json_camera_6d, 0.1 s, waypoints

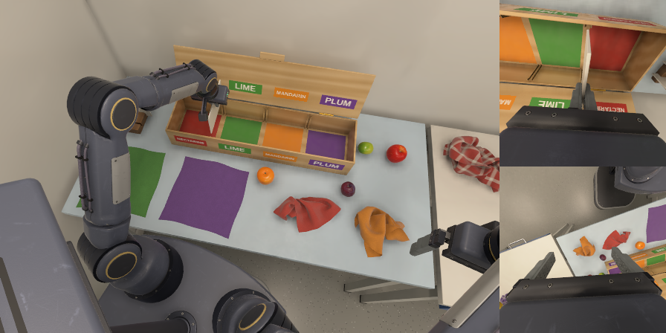R 343 167 509, 0 43 90, -90 -40 19, 110. L -116 -214 1014, 6 10 99, -98 -17 8, 3. Base. Camera 1003, 0 -43 -90
{"right": {"position": [0.343, 0.167, 0.509], "rotation": [-0.443, 0.808, -0.388, -0.897, -0.400, 0.189], "gripper": 0.110}, "left": {"position": [-0.116, -0.214, 1.014], "rotation": [-0.180, 0.980, -0.087, -0.982, -0.173, 0.079], "gripper": 0.003}, "base": [0.000, 0.000, 0.000]}

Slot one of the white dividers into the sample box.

{"right": {"position": [0.342, 0.166, 0.509], "rotation": [-0.443, 0.809, -0.387, -0.897, -0.400, 0.190], "gripper": 0.110}, "left": {"position": [-0.117, -0.211, 1.022], "rotation": [-0.179, 0.980, -0.088, -0.982, -0.172, 0.078], "gripper": 0.000}, "base": [0.000, 0.000, -0.001]}
